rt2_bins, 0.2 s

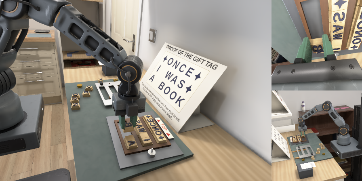R 476 -244 77, 0 0 -100, 100 -8 1, 27. Base. Camera 303 -653 421, 38 81 -45, 92 -39 8

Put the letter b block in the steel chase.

0 128 127 121 128 128 128 206 128 128 128
